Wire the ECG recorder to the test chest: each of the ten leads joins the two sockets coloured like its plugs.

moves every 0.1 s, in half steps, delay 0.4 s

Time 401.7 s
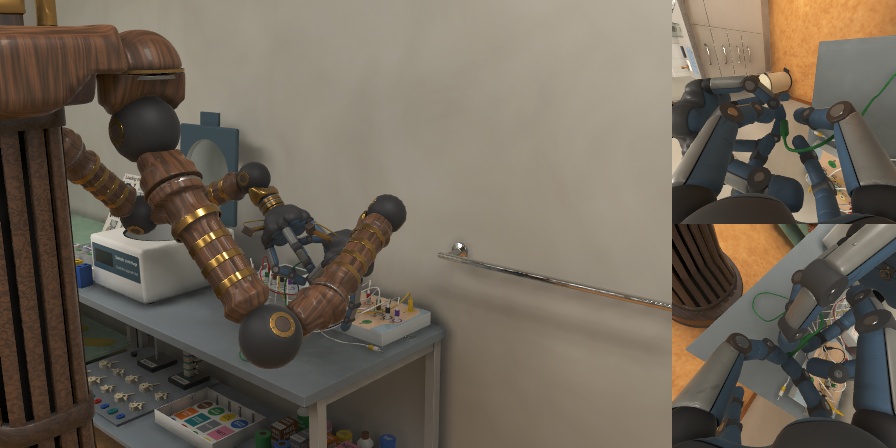C514 R488636651449571549569500572000t500493663i615500678m500508664r385500677e469620536 L483629656551571451415550483045t500532679i532500679m500468679r468500679e361613737

L496496502500498497500t500495500i496500500m500505500r505500500
Lt500495500i496500500m500505500r506500500
R496498499 Lt500495500i496500500m500505500r506500500
L496498502t500495500i496500500m500505500r506500500
Lt500495500i495500500m500505500r506500500
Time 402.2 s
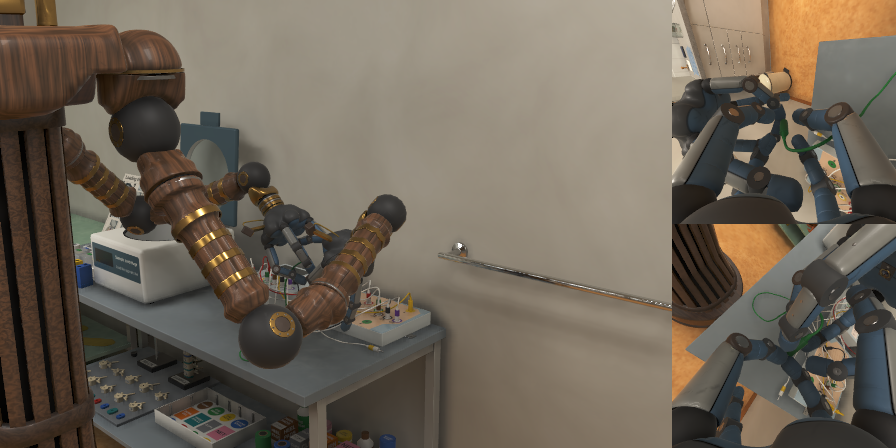C514 R488636651449571549569500572000t500493663i615500678m500508664r385500677e469620536 L483629656551571451415550483038t500528679i529500679m500471679r472500679e360613737

Lt500495500i495500500m500505500r506500500
Lt500495500i495500500m500505500r506500499
Lt500495500i495500500m500506500r507500499
Lt500495500i495500500m500506500r506500500
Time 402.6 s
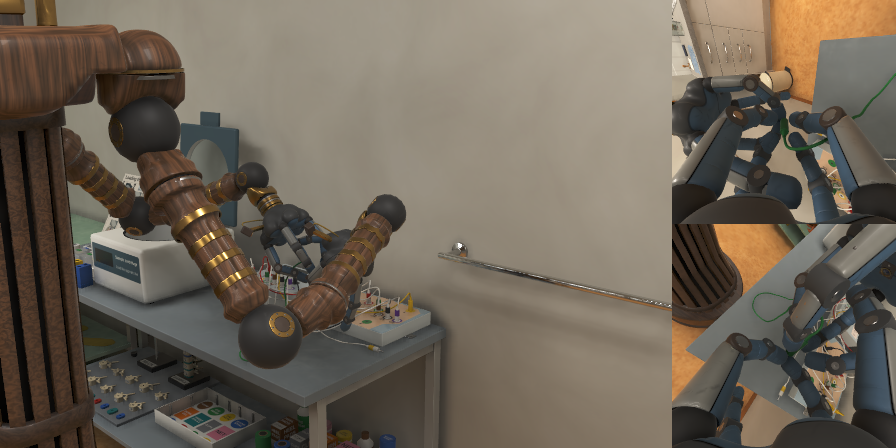C514 R488636651449571549569500572000t500493663i615500678m500508664r385500677e468620536 L483629656552570452416551482026t500522679i525500679m500477679r478500679e360613737

Lt500495500i495500500m500506500r505500500
Lt500501500i495500500m500506500r500500499
L498498499i497500500m500502499
Lt500484491i480500487m500521486r523500486
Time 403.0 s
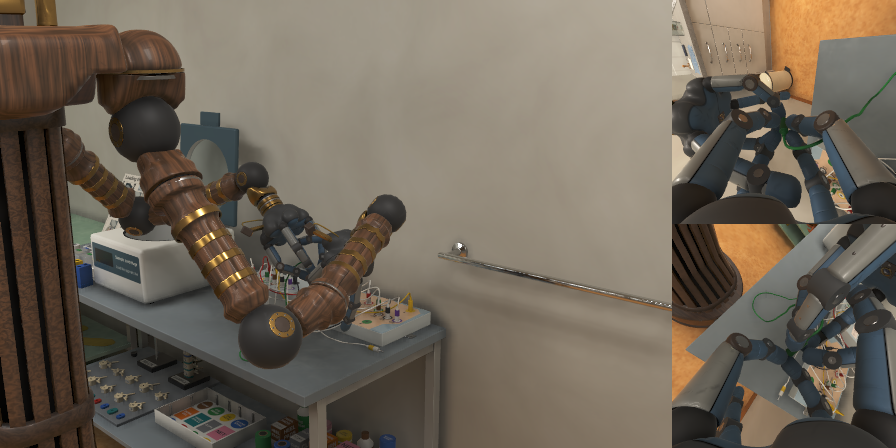C514 R488636651449571549569500572000t500493663i615500678m500508664r385500677e468620536 L483629656552570452416551482014t500516679i519500679m500483679r485500679e360613737

Lt500472482i466500474m500535473r538500473
Lt500470480i464500471m500537471r540500470
Lt500472481r538501471
Li464501472
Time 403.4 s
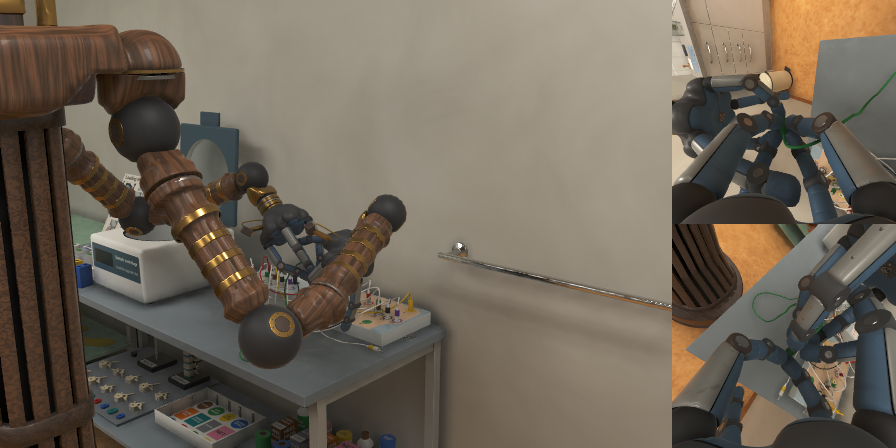C514 R488636651449570549569500572000t500493663i615500678m500508664r385500677e468620536 L483629656552570452416551482010t500516679i516500680m500487680r486500679e360613737

hold
Rt500507494m500490492
Rt500503498m500496497
Rt500499500m500501500
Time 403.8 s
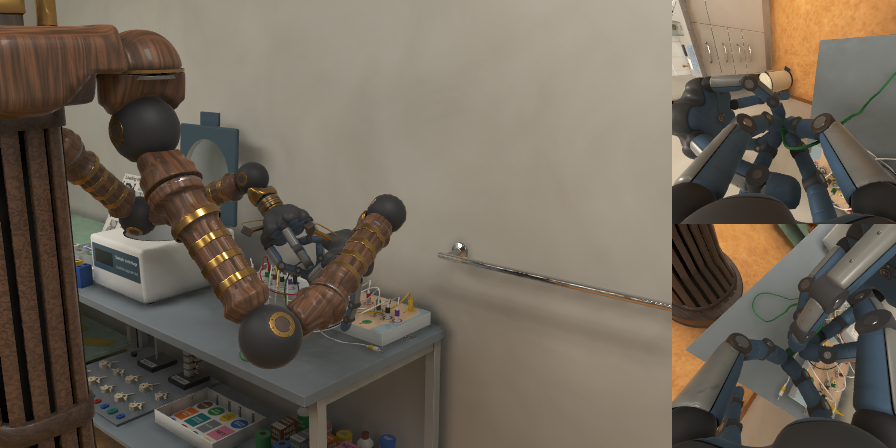C514 R488636651449570549569500572000t500493663i615500678m500508664r385500677e468620536 L483629656552570452416551483006t500513678i514499678m500488678r489499678e360613737

Rt500498500
Rt500497500m500502500
Rt500497500m500503500
Rt500495500i506500497m500507500r494500497
Rt500495500i517500491r483500491 Li464502472r537502472
Ri517500491r480500488
Ri516500490m500502500r484500490
